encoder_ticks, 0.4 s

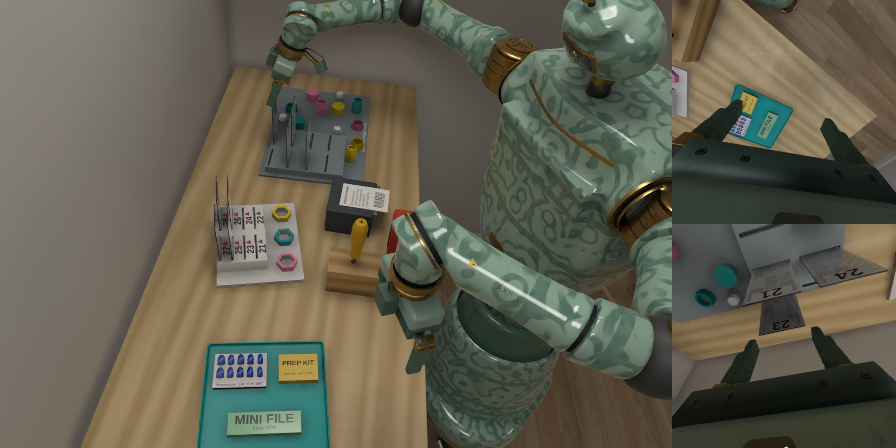R joints 103 77 -97 85 -122 84 -173, 527 -554 171, 29 -11 -95, 38 93 0, 74. L joints 116 45 -94 94 142 -119 89, 521 245 277, 0 0 -100, 0 100 0, 110. Torso joints 284. Base. Camera 788 605 955, -26 -63 -73, -95 30 8
3219,2927,950,3014,655,3005,83,74,3367,2560,974,3116,3666,697,3064,110,284,0,0,2048

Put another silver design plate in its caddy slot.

3205,2926,948,3014,656,2986,94,74,3367,2560,974,3115,3666,697,3064,110,284,0,0,2048
